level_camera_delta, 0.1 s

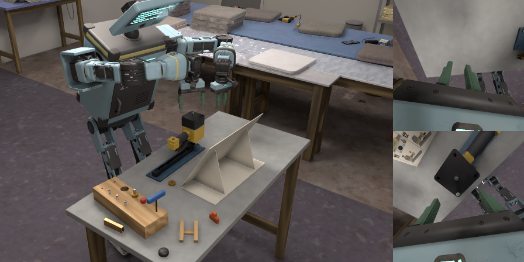R -8 820 1738, 1 100 0, -95 1 -31, 93. L 142 897 1927, 1 100 0, -82 0 -58, 29. Base. Camera 1042, 1 48 88, 100 -2 0

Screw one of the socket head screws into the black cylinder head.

R500500500500553501500 L500500500 B500500500
